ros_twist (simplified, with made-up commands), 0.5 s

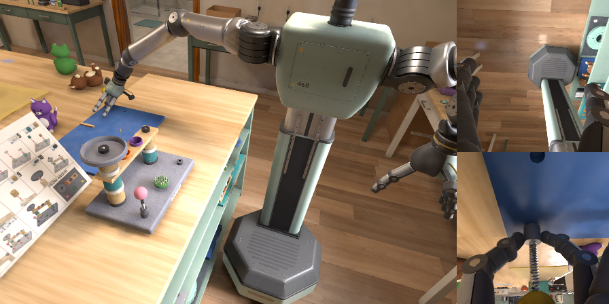R -7 -954 878, 9 -48 -87, 99 17 1, 18, tips 0 -19 145, 23 100 132, 0 16 147, -23 101 131. L 415 250 1150, 0 0 -100, 0 -100 0, 126, tips 0 76 145, 23 -74 147, 0 -74 147, -23 -74 147. Base. Camera 980 -34 1611, -75 -22 -63, -33 94 7

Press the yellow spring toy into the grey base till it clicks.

right_twist: {linear: {x: 0.002, y: 0.009, z: 0.043}, angular: {x: 0.00, y: 0.00, z: 0.03}}
right_gripper: {position: 0.000}
right_thumb: {thumb_x: 0.000, thumb_y: 0.033, thumb_z: -0.017}
right_index: {index_x: 0.000, index_y: -0.020, index_z: 0.017}
right_middle: {middle_x: 0.000, middle_y: -0.046, middle_z: -0.031}
right_ring: {ring_x: 0.000, ring_y: -0.021, ring_z: 0.017}
left_twist: {linear: {x: 0.000, y: 0.000, z: 0.000}, angular: {x: 0.00, y: 0.00, z: 0.00}}
left_gripper: {position: 0.126}
left_thumb: {thumb_x: 0.000, thumb_y: 0.000, thumb_z: 0.000}
left_index: {index_x: 0.000, index_y: 0.000, index_z: 0.000}
left_middle: {middle_x: 0.000, middle_y: 0.000, middle_z: 0.000}
left_ring: {ring_x: 0.000, ring_y: 0.000, ring_z: 0.000}
cmd_vel: {linear: {x: 0.000, y: 0.000}, angular: {z: 0.000}}
